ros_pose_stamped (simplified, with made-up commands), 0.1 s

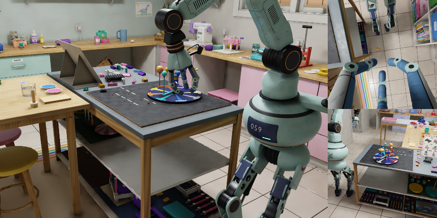R 418 -106 1019, -30 8 -95, 67 73 -15, 28, tips 0 -22 147, 19 11 147, -19 10 146. Base. Camera 1201 663 1331, -62 -71 -34, -76 66 2
pose: {position: {x: 0.4177, y: -0.1058, z: 1.0192}, orientation: {x: -0.367, y: -0.916, z: 0.021, w: 0.157}}
gripper: {position: 0.0278}
thumb: {thumb_x: 0.0000, thumb_y: -0.0223, thumb_z: 0.1466}
index: {index_x: 0.0193, index_y: 0.0107, index_z: 0.1468}
middle: {middle_x: -0.0186, middle_y: 0.0104, middle_z: 0.1461}
base: {forward: 0.0000, left: 0.0000, turn_left: 0.000}

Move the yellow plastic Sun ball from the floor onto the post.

pose: {position: {x: 0.4176, y: -0.1057, z: 1.0192}, orientation: {x: -0.367, y: -0.917, z: 0.022, w: 0.157}}
index: {index_x: 0.0192, index_y: 0.0106, index_z: 0.1468}
middle: {middle_x: -0.0186, middle_y: 0.0105, middle_z: 0.1460}
base: {forward: 0.0089, left: -0.0017, turn_left: -0.074}
